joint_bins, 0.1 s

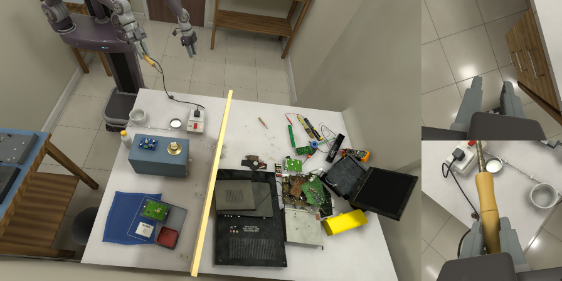R joints -69 29 28 47 -20 44 34, 330 373 310, 41 42 -81, 71 -70 -1, 23. L joints 89 12 26 104 24 22 -48, 104 603 182, 16 28 -95, 87 -49 0, 26. Torso joints 657. Base. Camera 1247 716 1058, -51 4 -86, -7 99 9

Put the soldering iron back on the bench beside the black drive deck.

128 128 128 128 128 128 128 0 128 128 128 128 128 128 128 70 128 128 138 128
